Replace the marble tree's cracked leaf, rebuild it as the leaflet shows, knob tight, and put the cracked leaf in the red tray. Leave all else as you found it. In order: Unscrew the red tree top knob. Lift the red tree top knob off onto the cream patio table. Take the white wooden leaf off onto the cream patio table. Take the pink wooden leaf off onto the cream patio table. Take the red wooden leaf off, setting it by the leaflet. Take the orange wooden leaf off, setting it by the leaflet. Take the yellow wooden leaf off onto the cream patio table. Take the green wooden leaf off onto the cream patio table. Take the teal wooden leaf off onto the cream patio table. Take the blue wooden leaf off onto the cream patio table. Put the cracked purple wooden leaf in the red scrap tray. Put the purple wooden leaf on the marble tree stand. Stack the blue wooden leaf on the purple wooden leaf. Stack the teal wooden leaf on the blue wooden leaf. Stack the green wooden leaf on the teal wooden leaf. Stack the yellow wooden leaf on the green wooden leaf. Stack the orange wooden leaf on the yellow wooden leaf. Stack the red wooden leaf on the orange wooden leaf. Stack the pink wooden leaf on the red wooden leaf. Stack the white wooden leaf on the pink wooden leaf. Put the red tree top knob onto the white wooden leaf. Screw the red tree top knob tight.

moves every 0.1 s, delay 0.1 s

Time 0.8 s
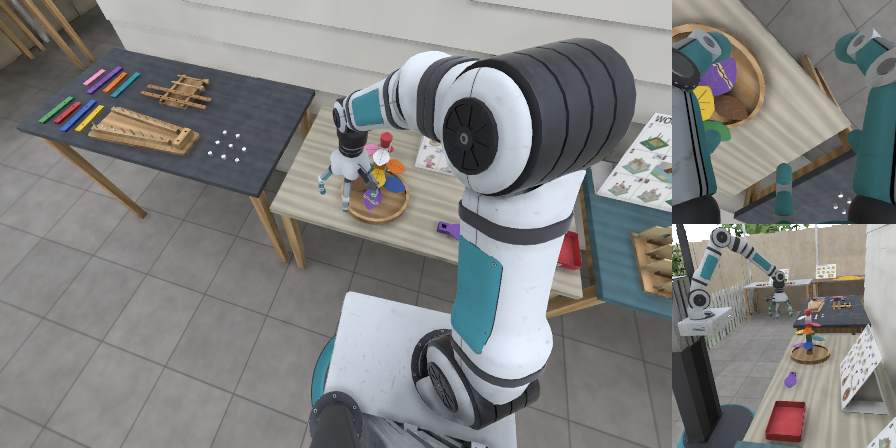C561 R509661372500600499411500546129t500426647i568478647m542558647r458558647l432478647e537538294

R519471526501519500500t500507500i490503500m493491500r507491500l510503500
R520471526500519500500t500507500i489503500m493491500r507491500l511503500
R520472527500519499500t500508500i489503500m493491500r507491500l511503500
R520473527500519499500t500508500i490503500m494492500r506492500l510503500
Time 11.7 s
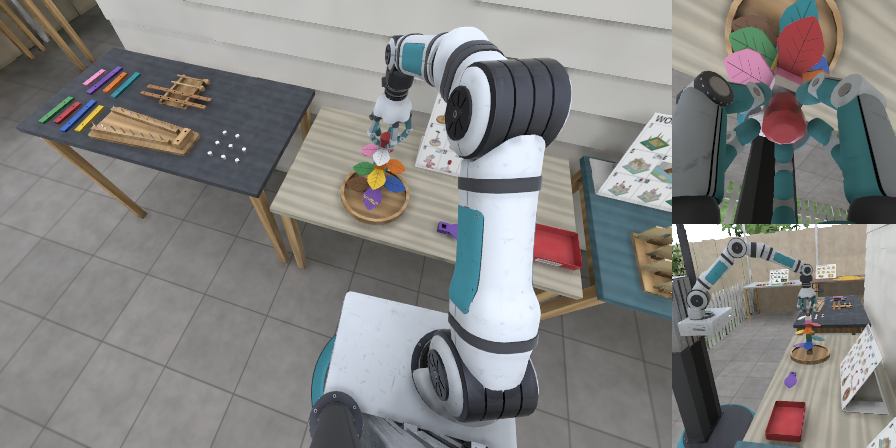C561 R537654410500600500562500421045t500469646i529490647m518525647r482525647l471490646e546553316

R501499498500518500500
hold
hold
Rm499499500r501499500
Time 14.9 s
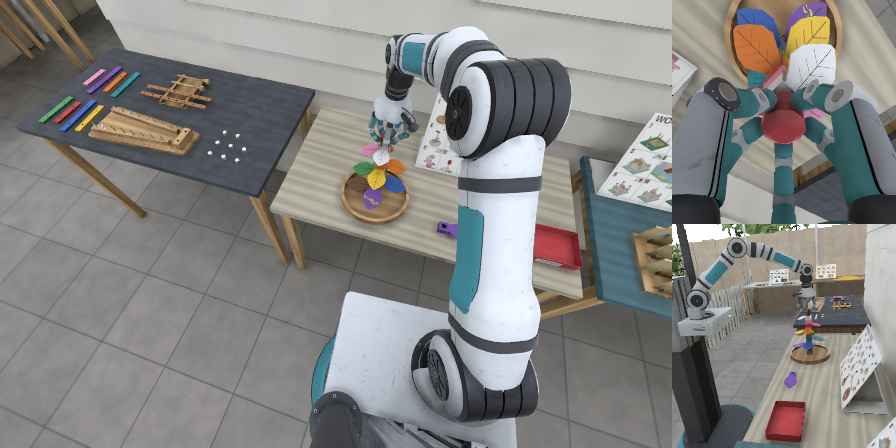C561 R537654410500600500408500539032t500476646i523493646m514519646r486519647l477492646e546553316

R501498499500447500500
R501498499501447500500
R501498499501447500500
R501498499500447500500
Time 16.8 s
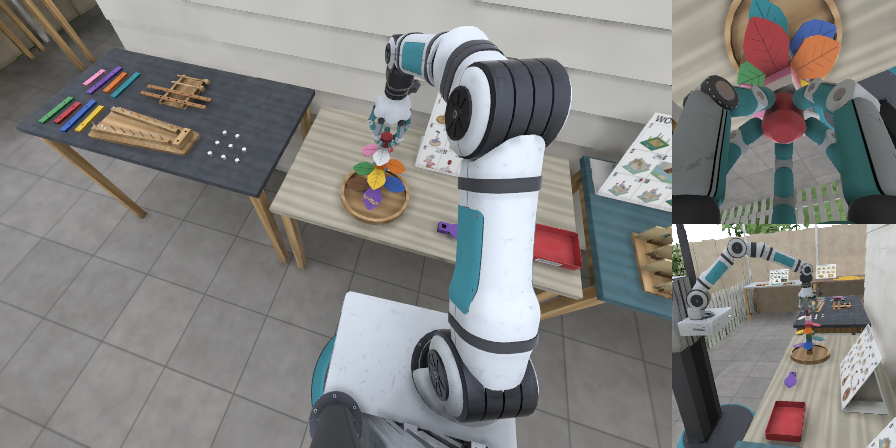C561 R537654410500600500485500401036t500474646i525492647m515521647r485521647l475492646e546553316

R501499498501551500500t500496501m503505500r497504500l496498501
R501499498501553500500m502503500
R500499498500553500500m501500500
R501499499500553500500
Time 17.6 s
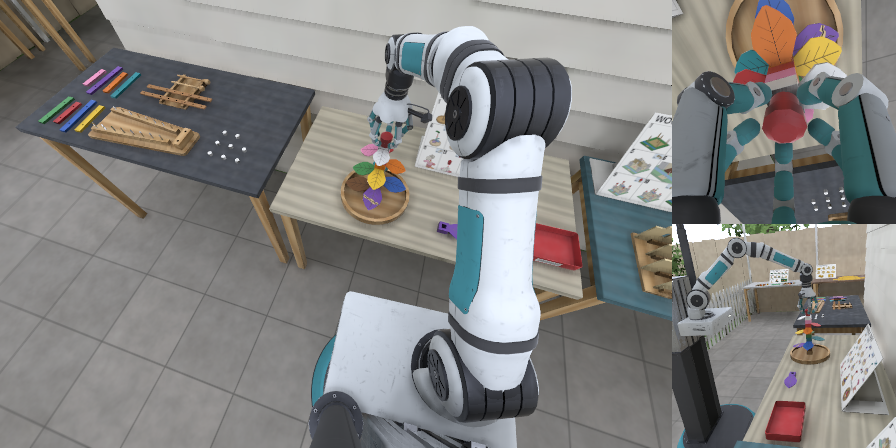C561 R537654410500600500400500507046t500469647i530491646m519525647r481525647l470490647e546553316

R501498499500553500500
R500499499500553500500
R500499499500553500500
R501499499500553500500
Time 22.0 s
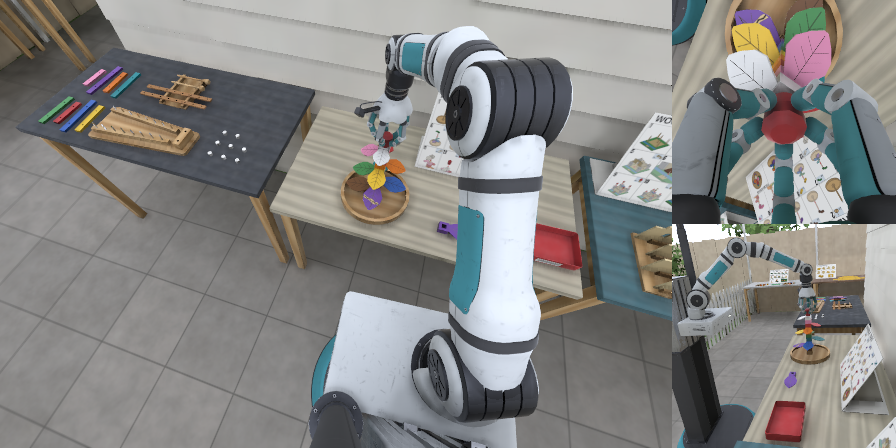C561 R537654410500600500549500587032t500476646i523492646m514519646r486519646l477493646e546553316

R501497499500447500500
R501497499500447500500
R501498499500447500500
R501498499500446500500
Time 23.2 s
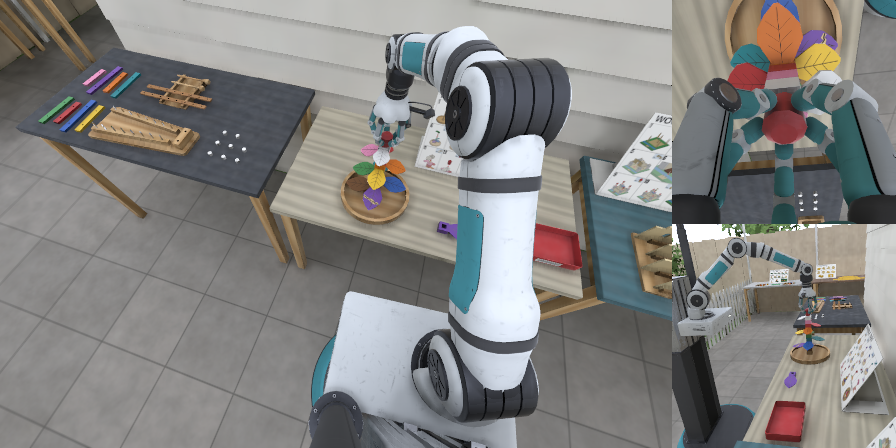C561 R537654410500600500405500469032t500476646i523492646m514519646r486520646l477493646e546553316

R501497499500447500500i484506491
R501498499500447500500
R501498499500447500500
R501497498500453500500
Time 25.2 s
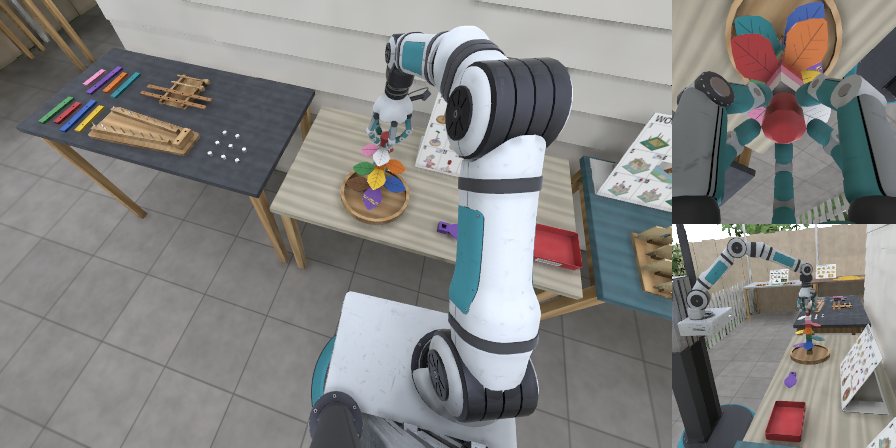C561 R537653410500600500437500423045t500470646i528491646m518525646r482525646l471490646e546553315

R501499499500553500500
R501499498500553500500
R501499498500553500500
R501498499500553500500
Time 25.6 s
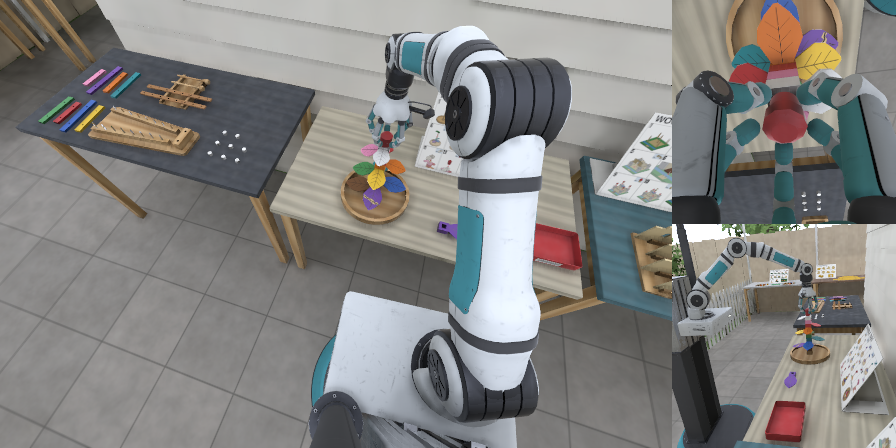C561 R537653410500600500400500491046t500469646i529491647m518525646r481525646l470490646e546553316

R501498499501553500500
R501499499501553500500
R500499499500553501500
R500499499500553501500
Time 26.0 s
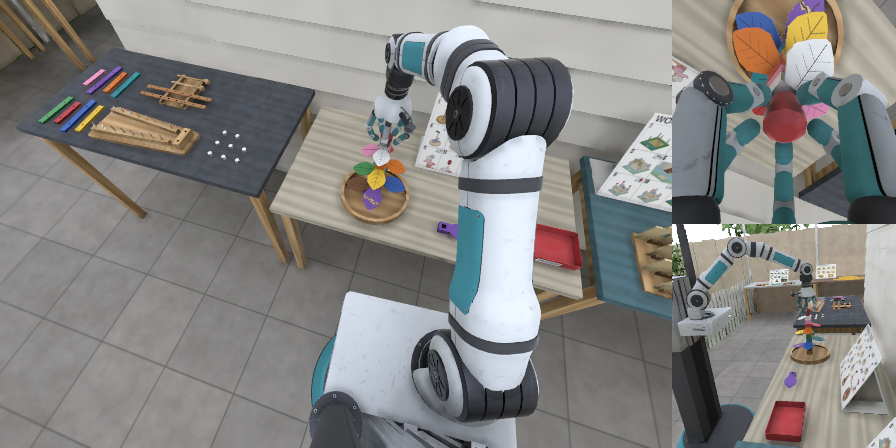C561 R537653410500600500424500565046t500469646i529491647m518525646r481525646l470490646e546553315

R501499498500553500500
R501499498500553500500
R501499499500553500500
R501499499500553500500
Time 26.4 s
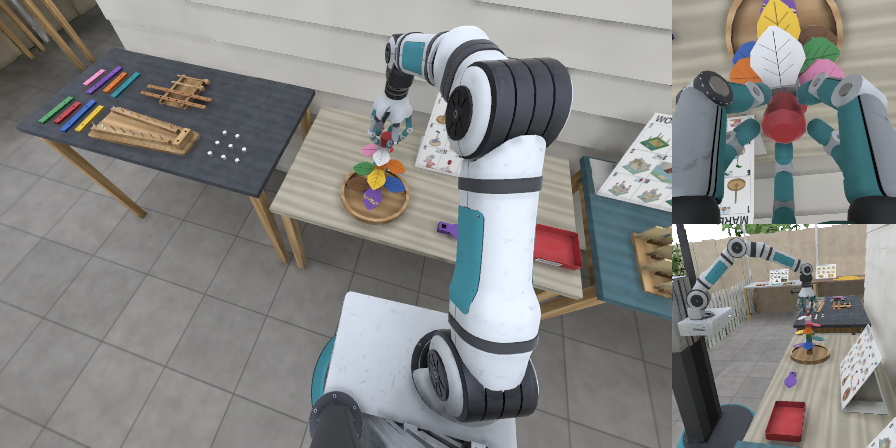C561 R537653410500600500493500600046t500469646i529491647m518525646r481525646l470490646e546553316

R501499499500553500500
R501498498500553500500
R501498498500553500500
R501499499501553500500
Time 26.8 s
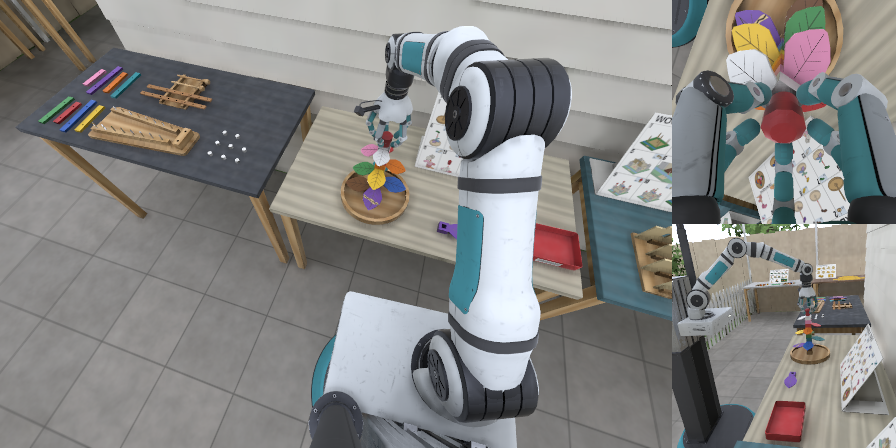C561 R537653410500600499566500575046t500469646i529491647m518525646r481525646l470490646e546553316

R500499499501553500500
R500499499500553500500
R501499498500553500500
R501499499500553500500
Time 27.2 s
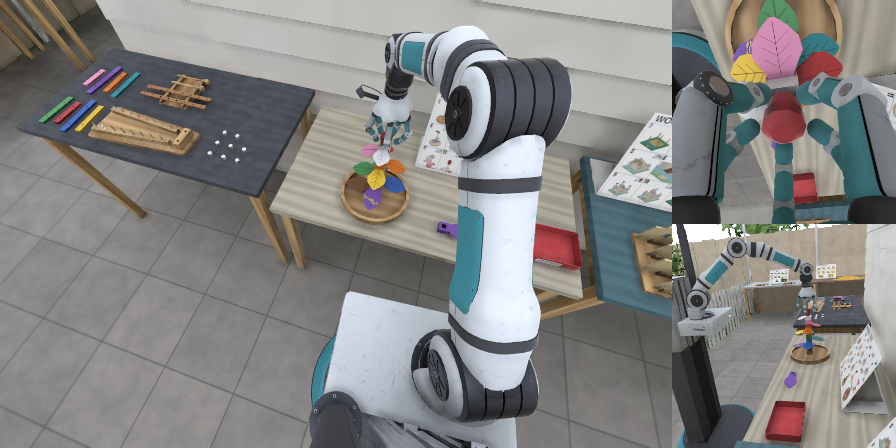C561 R537653410500600500600500505046t500469646i529491647m518525646r481525646l470490646e546553316

R501498499501553500500
R501499499501553500500
R501499498500553500500
R501499498500552500500
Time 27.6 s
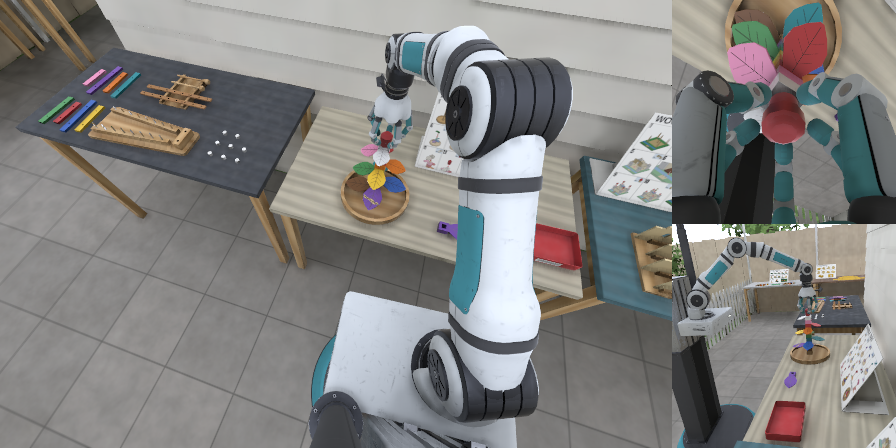C561 R537653411500600500574500432046t500469646i529491647m518525646r481525646l470490646e546553316

R500499499500535500500
R500499499500514500500
hold
hold
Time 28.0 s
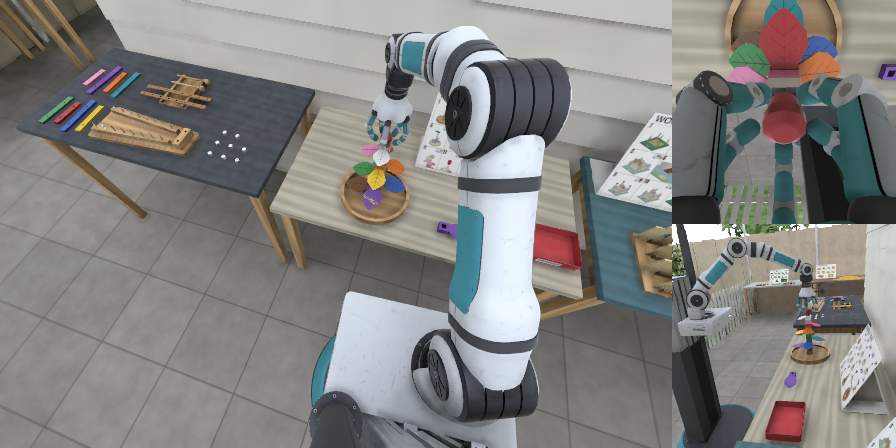C561 R537653410500600500530500405046t500469646i529491647m518525646r481525646l470490646e546553316

Ri499500500l501500500
Rt500504500i496501500m498497500r502498500l504501500
Rt500507500i495501500m497496500r504495500l507503500
R501498499501499500500i495501500r506492500l504502500
Rt500504500i495502500m497496500r502497500l505502500
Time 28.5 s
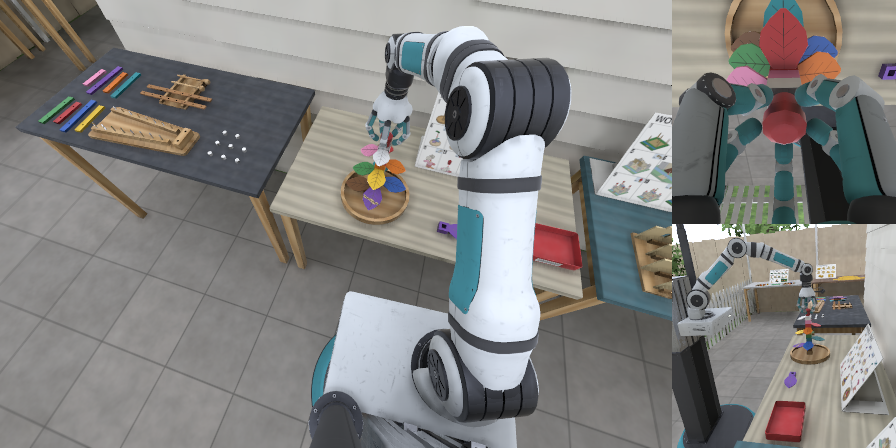C561 R537653410500600500531500405041t500473646i527491647m517523647r483524646l473491647e546553316

R501499498500496500500t500499500i495502500m497496500r500501500l501500500
R501499498500478500500t500503499i496502498m497496498r503496498l505501498
R501499498500459500500t500508497i490503495m494491495r507491495l511504495
R500499498500450500500t500511495i487503493m493489493r509488494l514506493
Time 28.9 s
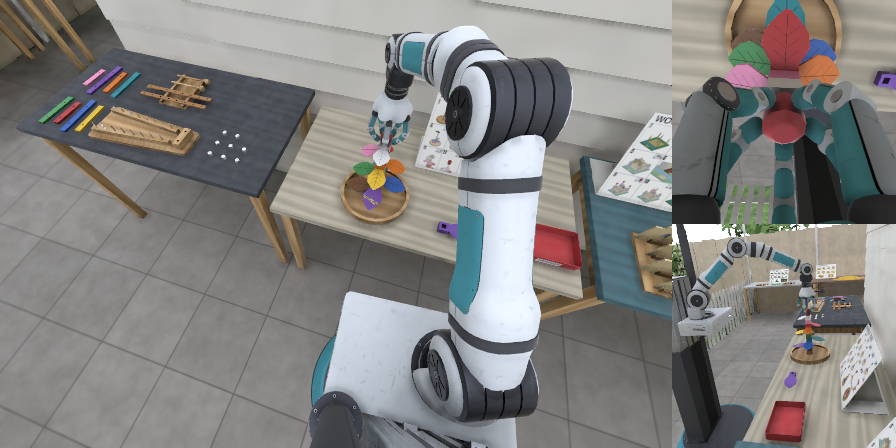C561 R537653410500600500544500410036t500474647i524493647m514521647r484522646l475491647e546553315

R501499499500447500500t500512494i485504492m492487492r509487493l516507491
R501498499500447500500t500512494i483504491m491486491r510486492l517507491
R501498499500447500500r509486492l517507491
R501498499500447500500
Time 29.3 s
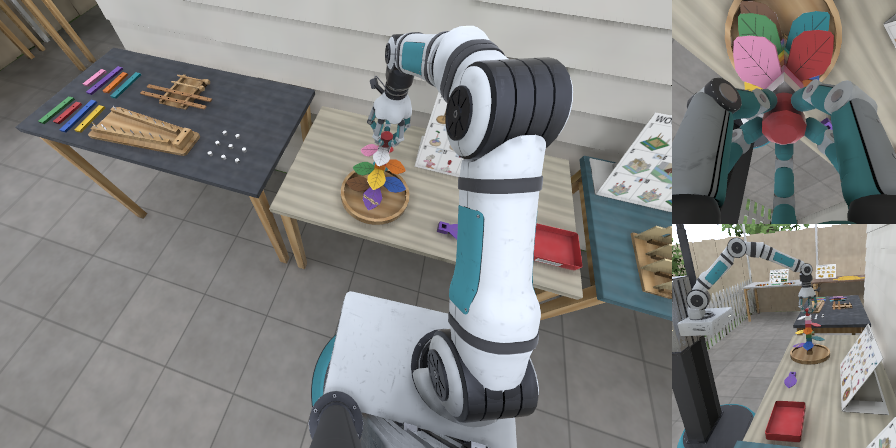C561 R537653410500600500594500466032t500476646i523493646m514520646r486520646l477492646e546553315

R501498499500447500500
R501498499500447500500
R501498499500447500500
R501498499500447500500
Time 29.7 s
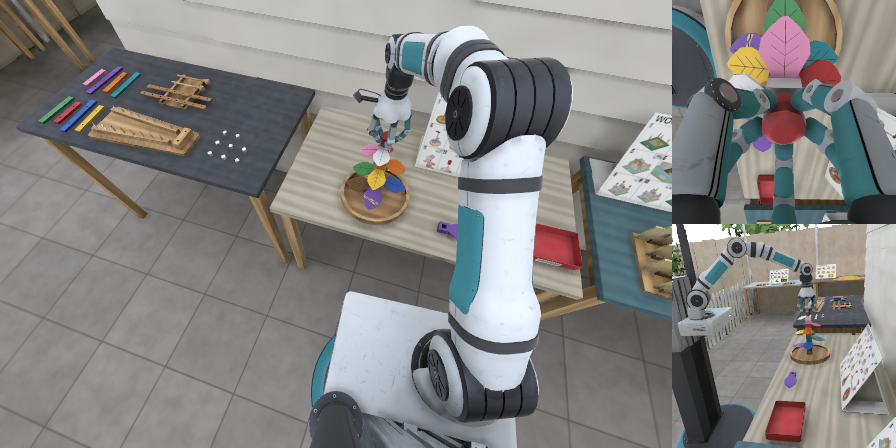C561 R537653410500600500590500543032t500476646i522493646m514520646r486520646l477492646e546553316

R501498499500447500500
R501498499500447500500
R501498499500447500500
R501498499500447500500
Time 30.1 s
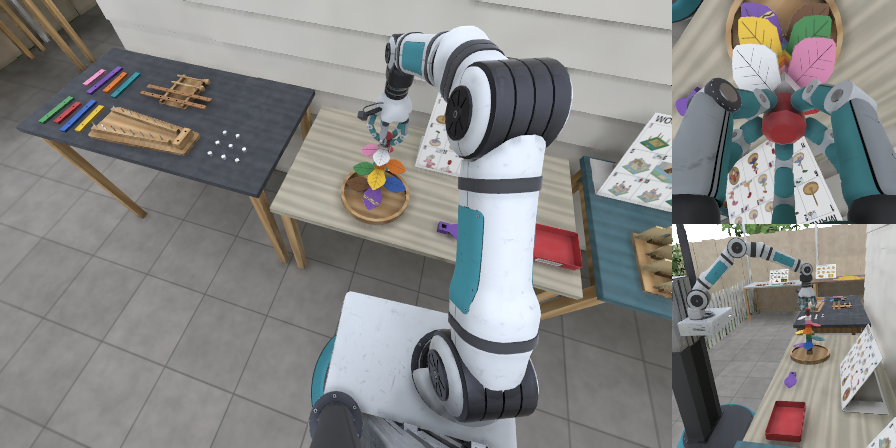C561 R537653410500600500532500595032t500476646i522493646m514520646r486520646l477492646e546553316

R501498499500446500500
R501498499500446500500
R501498499500447500500
R501498499500447500500t500512494i483503491m492486492l516508491
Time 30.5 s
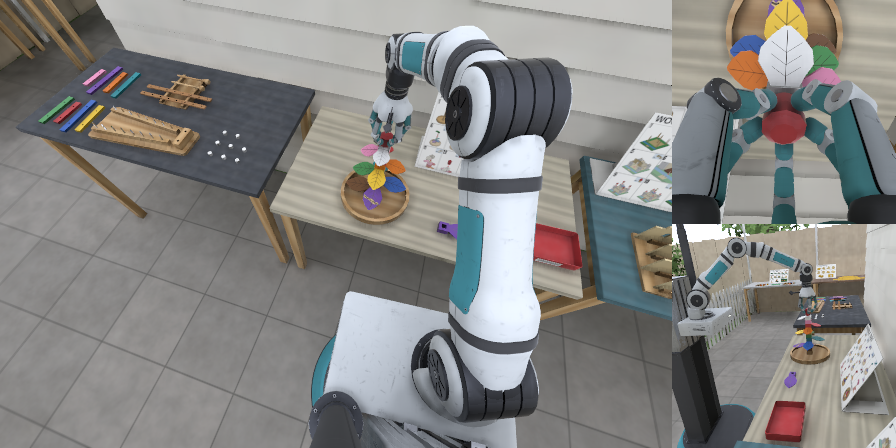C561 R537653410500600500454500589032t500476646i523493646m514520646r486520646l477492646e546553316

R501498499500447500500
R501498499500447501500
R501498499500447501500
R501498499501447500500
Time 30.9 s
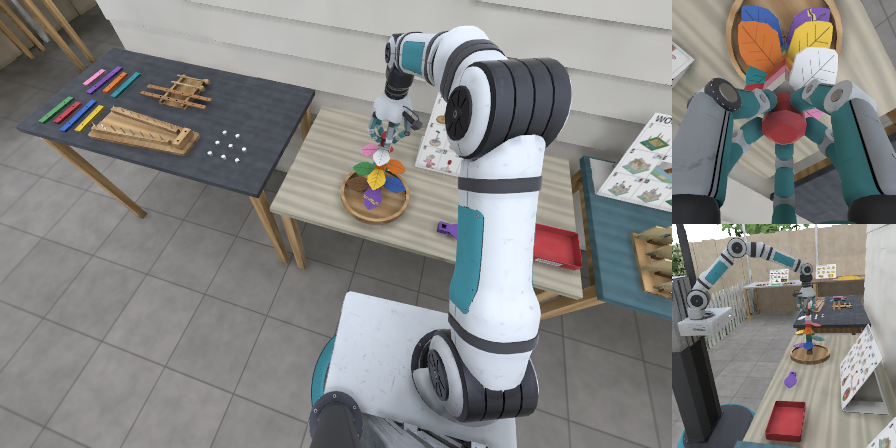C561 R537653410500600499405500530032t500476646i522492646m514520646r486520646l477492646e546553316

R500498499501447500500r508485492
R500498499500447500500
R500498499500447500500
R500498499500447500500
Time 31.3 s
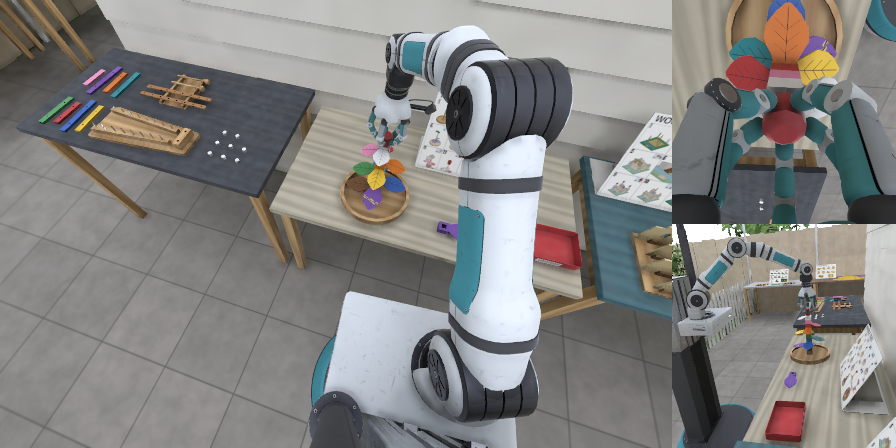C561 R537653410500600500412500453032t500476646i522492646m514520646r486520646l477493646e546553316

R501498499500447500500
R501498499500447500500
R501498499500461500500
R501498499500482500500
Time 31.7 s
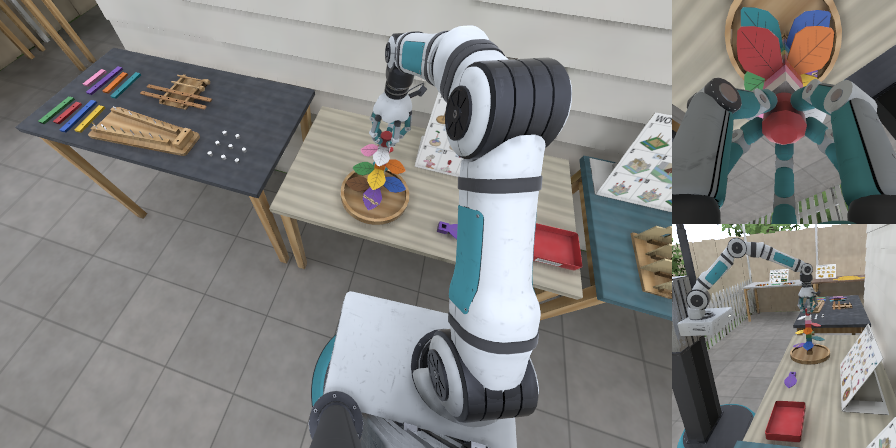C561 R537653410500600500471500404032t500476646i522492646m514520646r486520646l477493646e546553316

Rt500510495i486502493m493488494r505487494l514506493
Rt500508496i489501495m495491495r504489495l512505494
hold
hold
Rt500509496
hold
R501497499
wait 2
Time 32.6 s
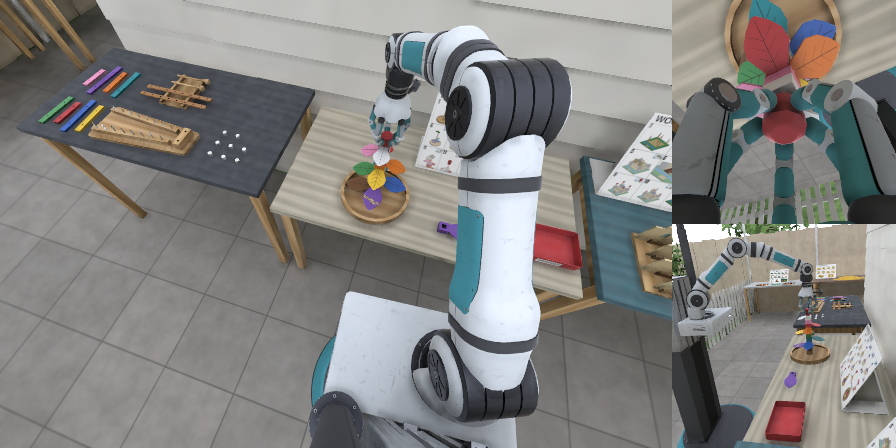C561 R537653410500600499487500401033t500476646i523492646m515520646r486520646l477493646e546553316

Rt500507497i491501496m496493496r503492496l509504495
Rt500502499i497500499m499498499r501498499l503501499
Rt500499500i501500500m500501500r500501500l499500500
hold
Rt500499500i501500500m501500500r499500500
R501499498500504501500t500499500m501500500r499500500l499500500
R501499498500523500500t500497500i503499500m502502500r498502500l497499500
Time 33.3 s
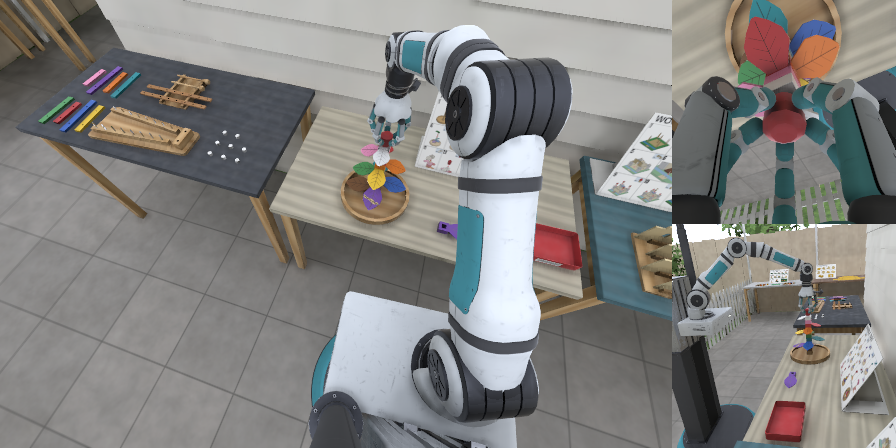C561 R537653411500600500487500401037t500474646i524492647m516522647r485522646l475492647e546553316

R501499499500543500500t500496500i503499500m502503500r498503500l496498500
R500499499501551500500t500497500
R501500499500552500500t500498500i503499500r499501500
R500499498500552500500t500499500
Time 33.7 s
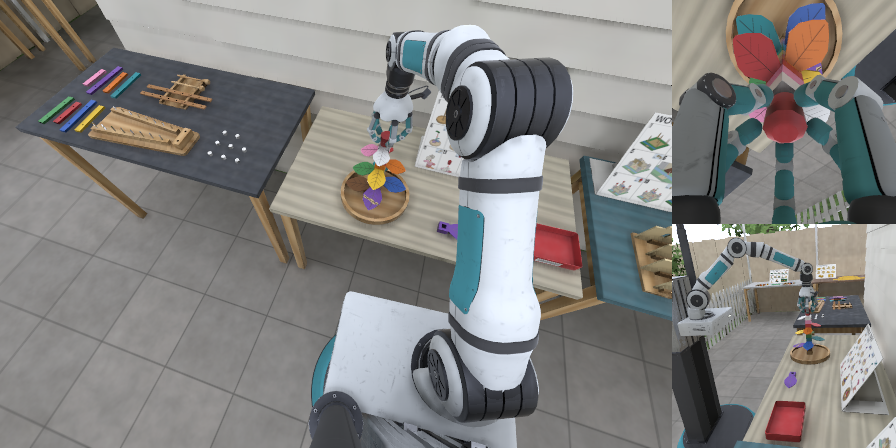C561 R537653411500600500439500421043t500471646i527491647m518524647r483525646l472491647e546553315

R501499498500552500500t500499500m500501500
R501499498500552500500
R501499499500553500500
R500499499500553500500
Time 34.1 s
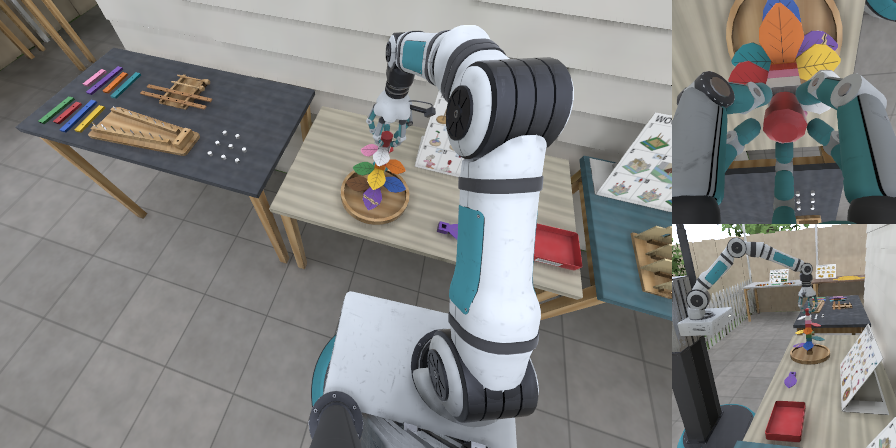C561 R537653410500600500401500487045t500470646i529490647m518525647r482525646l471490647e546553316

R500499499500552500500r499500500
R501499498500552500500
R501498499500552500500
R501498499500552500500
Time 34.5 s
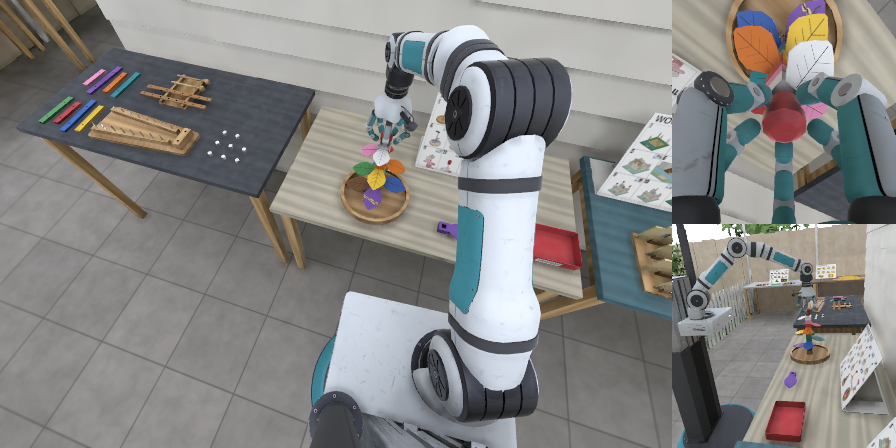C561 R537653410500600500421500561045t500470646i529490647m518525647r482525646l471490647e546553316

R501499499500552500500
R501499499501552500500
R501499499501552500500
R501499498500552500500
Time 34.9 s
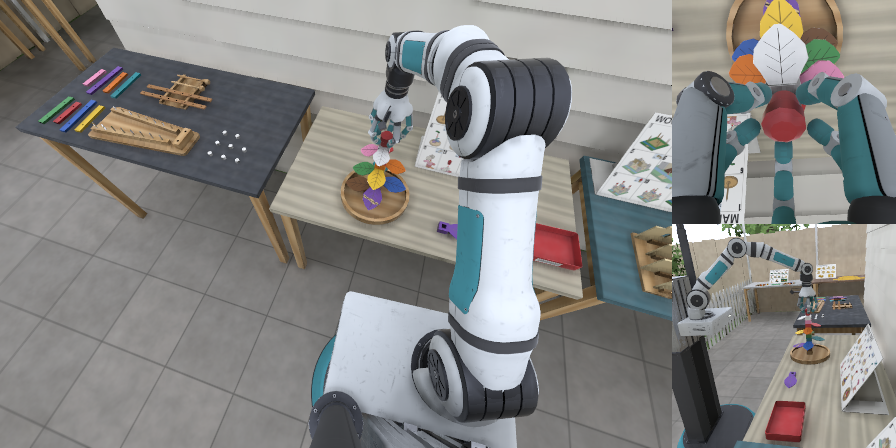C561 R537653411500600500486500599045t500470646i529490647m518525647r482525646l471490647e546553316

R501499498500552501500
R501499499500552500500
R501498499500553500500
R500499499500553500500
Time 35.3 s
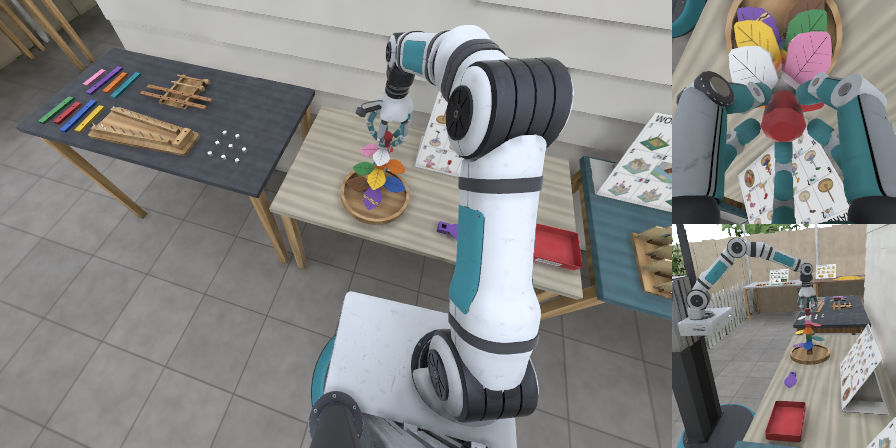C561 R538653411500600500560500580045t500470646i529490647m518525647r482525646l471490647e546553316

R501499498501552500500
R501499498501552500500
R501498499500552500500
R500499499500552500500
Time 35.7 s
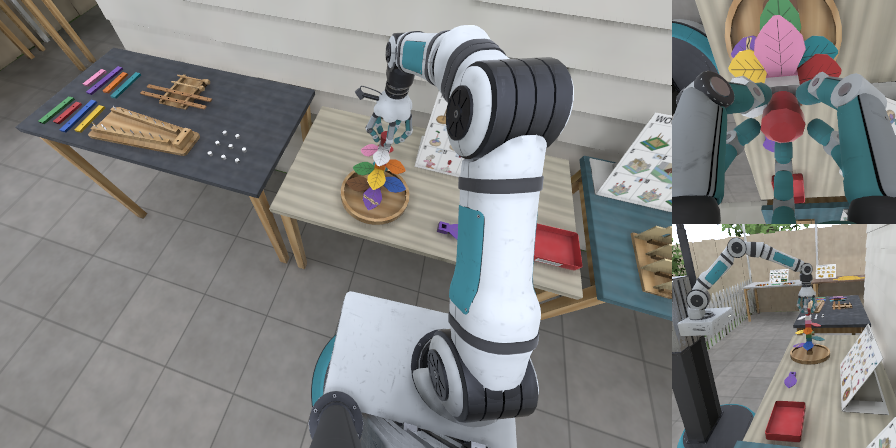C561 R537653411500600500599500514045t500470646i529490647m518525647r482525646l471490647e546553315

R500499499500552500500
R501499498500551500500
R501499498500535500500
R501499499501514500500
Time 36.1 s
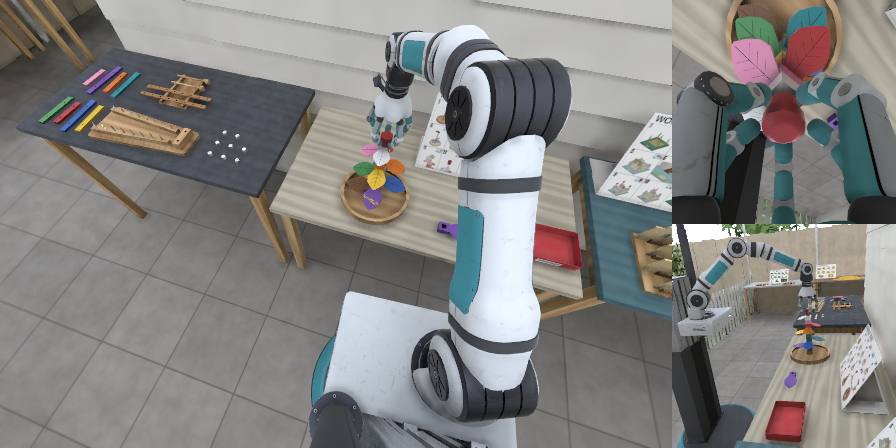C561 R537653410500600499580500441045t500470646i529490647m518525647r482525646l471490647e546553316

hold
hold
hold
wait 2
R500499498
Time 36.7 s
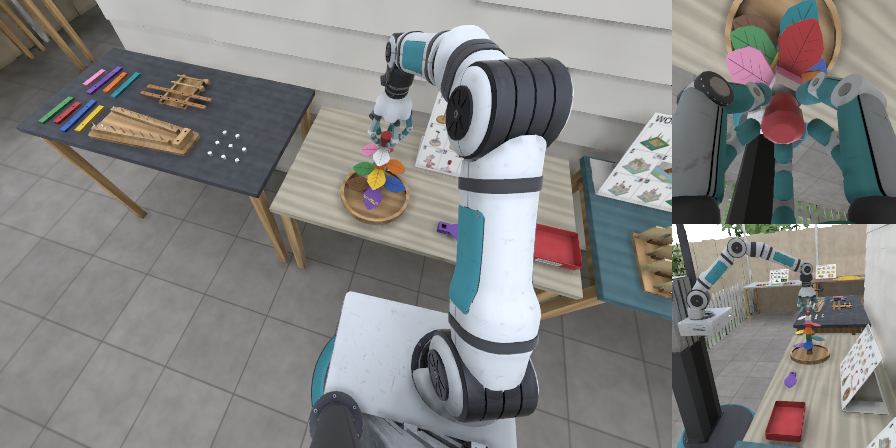C561 R537653411500600500573500431045t500470646i529490647m518525647r482525646l471490647e546553315

hold
R501499498
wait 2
Rt500502500i497501500m498498500r502498500l503501500
Rt500505500i495502500m497496500r504495500l505502500
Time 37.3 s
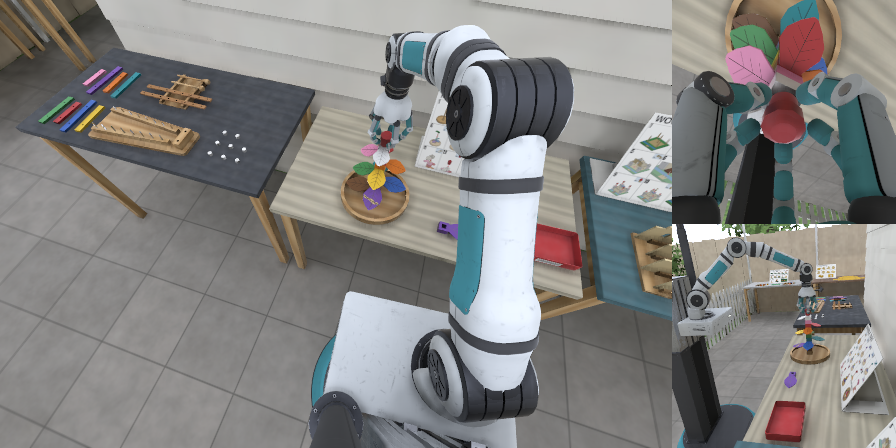C561 R537653410500600500573500431045t500470646i529490647m518525647r482525646l471490647e546553315

Rm497496500r503496500l505502500
R501499499500499500500t500505500i495502500m497496500r503496500l505502500
Rt500505500i495502500m497496500r503496500l505502500
R501499499500496500500t500501500i498501499m499499499r501499499l502501499
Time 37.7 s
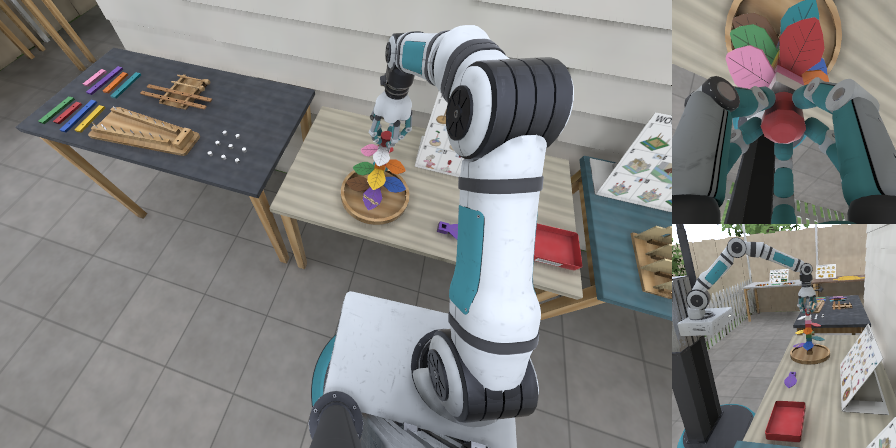C561 R537653410500600500573500432036t500474647i524492647m515521647r484521647l475492647e546553315

R501499498500478500500t500505497i492502496m496493496r505493496l509503495
R501499498500458500500t500510494i486504492m492487492r510487492l516505491
R501499499500449500500t500511494i484505491m491486492r511486491l517506491
R501498499500447500500t500512494i483505491m490486491r511486491l518506491
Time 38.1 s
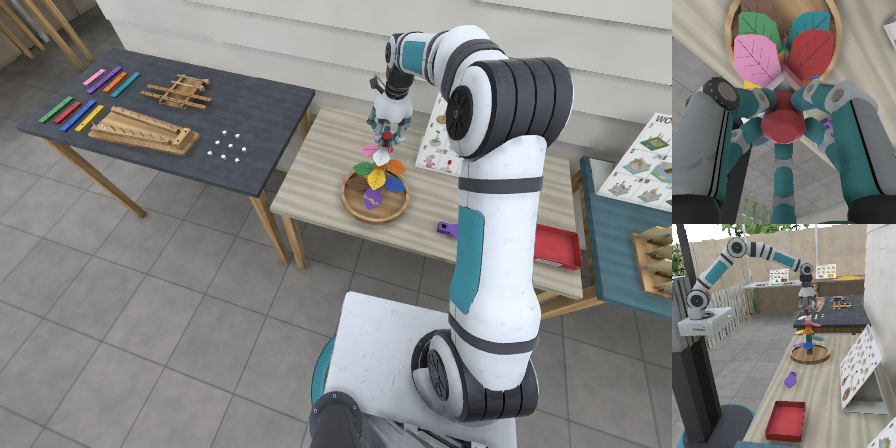C561 R537653410500600500595500467033t500475646i523493646m514520646r485519646l477492646e546553315

R501498499500447500500
R501498499500448500500l517506491
R501498499500448500500
R501498499500448500500
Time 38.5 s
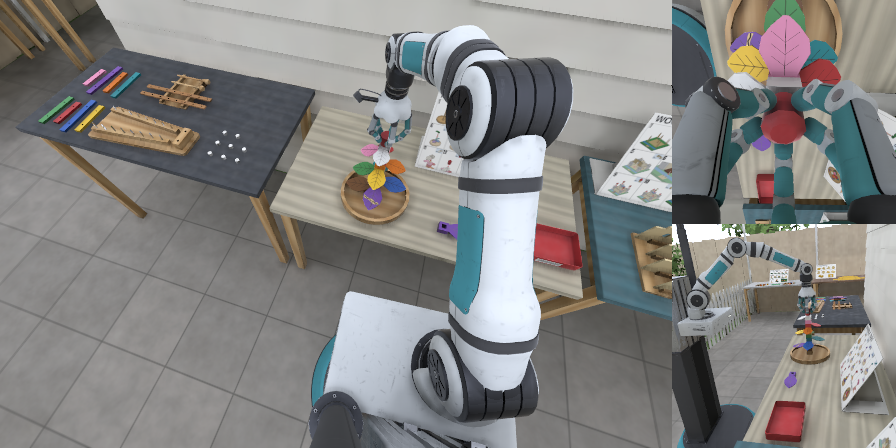C561 R537653410500600500590500544032t500476646i523493646m514519646r486519646l477492646e546553315

R501498498500448500500
R501498498500448500500
R501498499500448500500
R501498499500447500500
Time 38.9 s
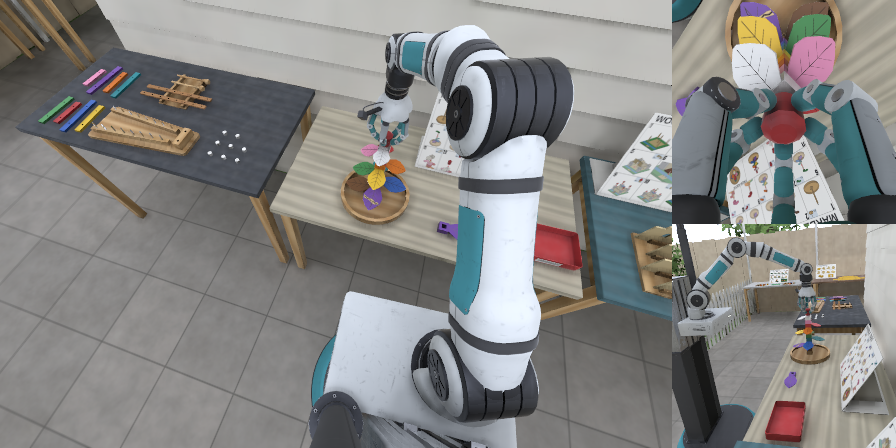C561 R537653410500600500533500594032t500476646i523493646m514519646r486519646l477492646e546553315

R501498499500447500500
R501498499500448500500
R501498499500448500500
R501498499500448500500
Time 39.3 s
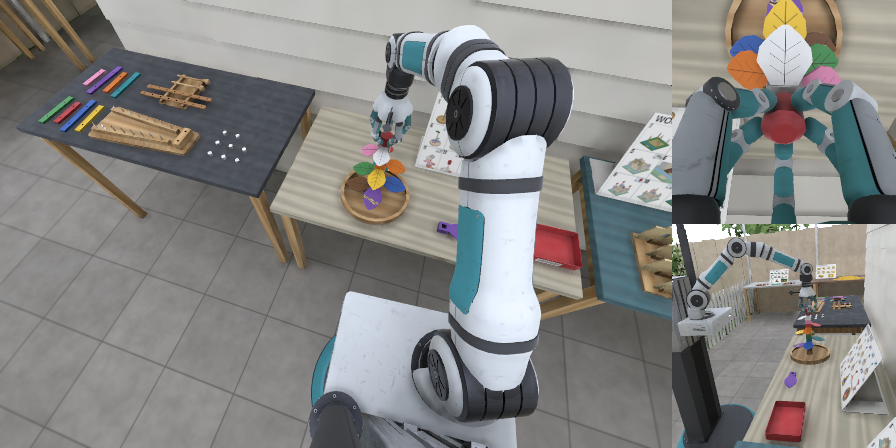C561 R537653410500600500457500590032t500476646i523493646m514519646r486519646l477492646e546553315

R501498499500448500500
R501498499500448500500
R501498499500447500500
R501498499500447500500
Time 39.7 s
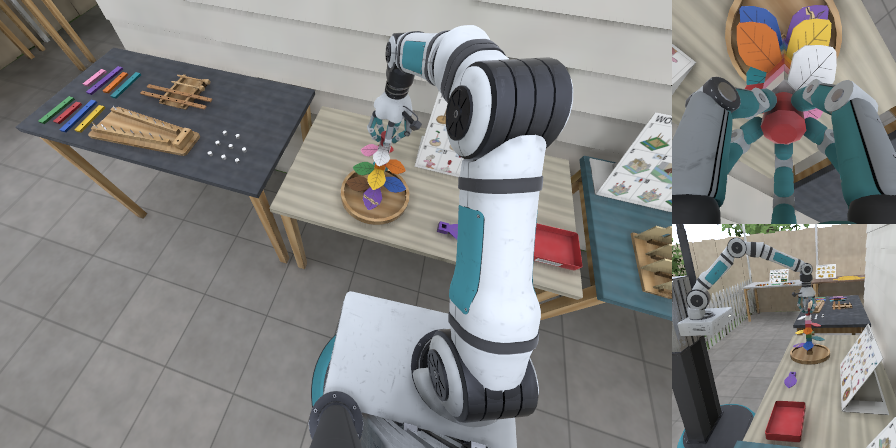C561 R537653410500600500406500533032t500476646i523493646m514519646r486519646l477492646e546553316

R501498499500448500500
R501498499501448500500
R501498499501448500500
R501497499500448500500
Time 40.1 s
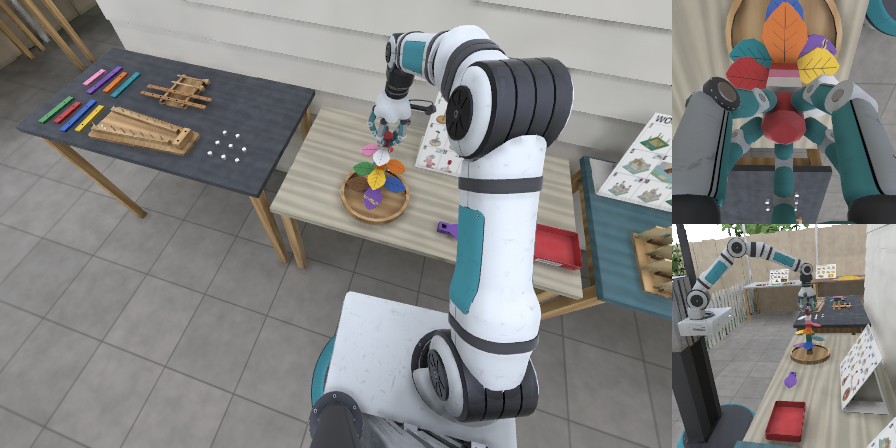C561 R537653410500600500410500457032t500476646i523493646m514519646r486519646l477492646e546553316

R501497499500448500500
R501498499500448500500
R501497498500449500500
R501498498500465500500i483504491m490487492r510486491l517506491
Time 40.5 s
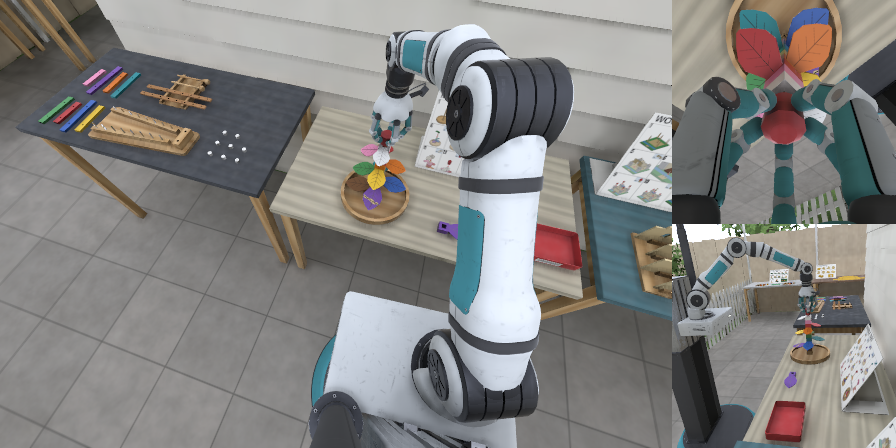C561 R537652410500600500466500406032t500476646i523493646m514519646r486519646l477492646e546553315

R501498498500486500500
R500499499t500510495i485503492m491489493r509487492l515506492
Rt500508497i488502495m494492496r507490495l512505495
hold
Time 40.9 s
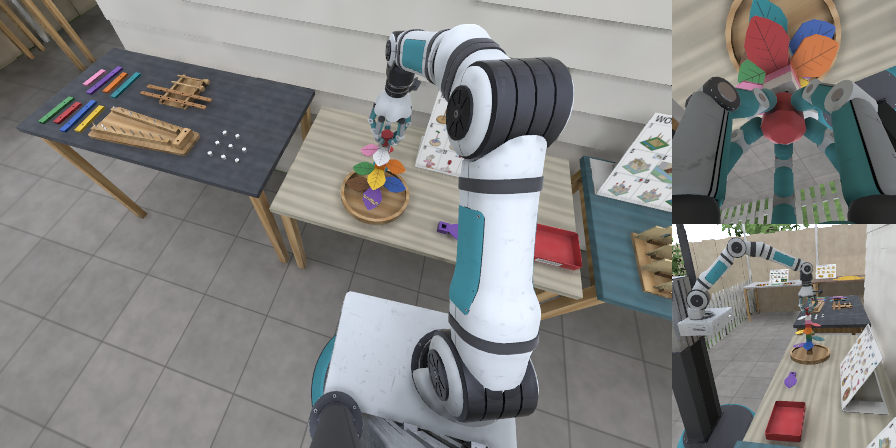C561 R537652410500600500487500401032t500476646i523492646m514519646r486519646l477492646e546553315

Rl512505494
R501495498t500508496r507490494
R501487498
R503477499
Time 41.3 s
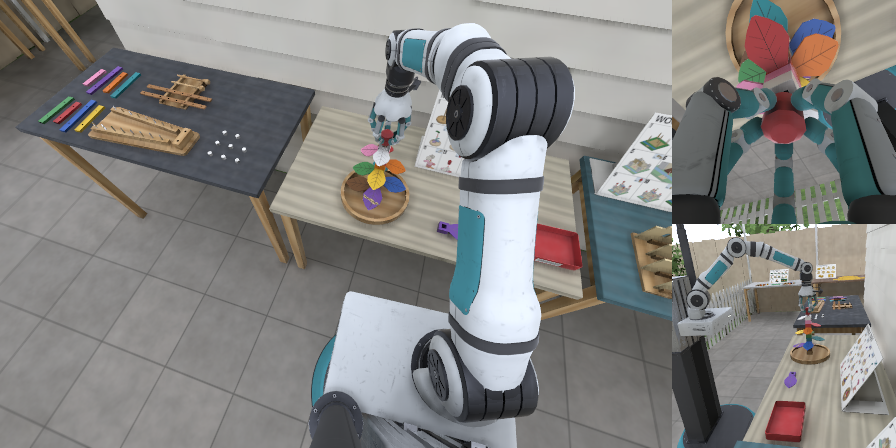C561 R537651410500600500487500401033t500475646i523492646m514520646r486520646l477493646e546553315

R506467500500501500500
R515470502500503500500
R530491506500506500500
R541516509500509500500
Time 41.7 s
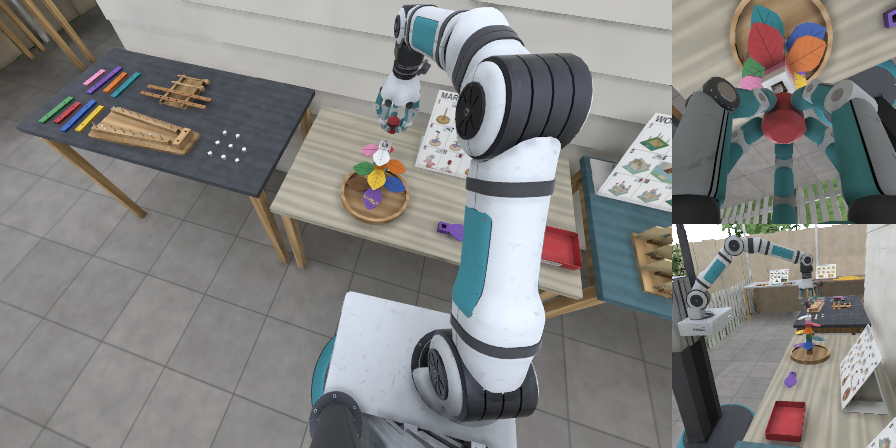C561 R542640412500600500484500401033t500475646i523492646m514520646r486520646l477493646e548550313

R541532509500510500500i488503494m493492495l512504494
R536539507500510500500
R532543506500511500500t500509496i486504493m492490494r508488493l514504493
R531544506501511500500t500511495i484504492m491489493r509487492l516505492
